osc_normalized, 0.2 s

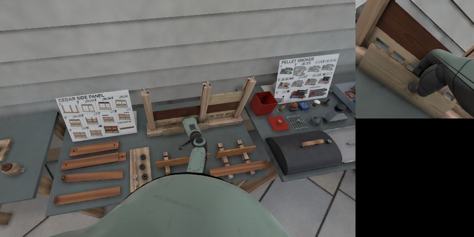R 701 70 753, 44 17 -88, 81 35 47, 7, tips 20 41 149, 27 68 151, 5 67 151, -16 67 146. Base. Head 10 55. Camera 101 13 1695, 57 11 -81, 18 -98 0

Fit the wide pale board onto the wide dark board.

[0.000, -0.001, -0.003, 0.006, 0.001, 0.000, 1.00, 0.003, 0.043, -0.014, -0.003, -0.027, -0.009, 0.000, 0.014, -0.001, -0.001, 0.009, 0.002, 0.000, 0.000, 0.000, 0.000, 0.000]
